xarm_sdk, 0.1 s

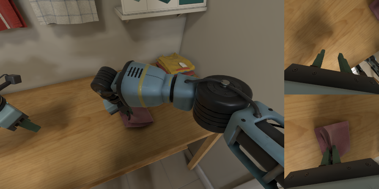R 546 56 60, 16 -27 -95, 40 -86 31, 7. L 431 363 145, 21 -7 -97, -47 -88 -4, 43. Base. Head 0 45. Camera 192 0 522, 71 0 -71, 0 -100 0
right.set_servo_cartesian([546.2, 56.0, 60.1, 161.9, -1.7, 25.5])
right.set_gripper_position(53)
left.set_servo_cartesian([431.1, 362.8, 145.4, -177.5, -12.8, -28.7])
left.set_gripper_position(335)
base.move(0.0, 0.0, 0.0)
head.move(-0.1, 44.9)

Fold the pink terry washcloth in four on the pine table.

right.set_servo_cartesian([544.9, 58.3, 52.9, 159.9, -2.4, 25.6])
right.set_gripper_position(37)
left.set_servo_cartesian([431.1, 362.9, 145.2, -177.5, -12.8, -28.7])
base.move(0.1, 0.1, 0.0)
